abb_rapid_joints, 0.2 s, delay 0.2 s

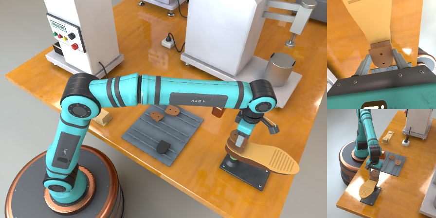R joints -13 18 75 0 86 -147, 823 182 197, 0 0 -100, -34 -94 0, 60. Base. Camera 662 -421 1001, -15 63 -76, 97 25 1
MoveAbsJ [-13.4,18.2,75.0,0.0,86.5,-147.0], vmax, fine, tool0;
g_MoveTo 60.3;
Set_base [0.0,0.0,0.0];

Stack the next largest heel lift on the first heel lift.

MoveAbsJ [-13.4,18.3,76.9,0.0,84.4,-147.0], vmax, fine, tool0;
g_MoveTo 50.4;
Set_base [0.1,0.0,0.0];
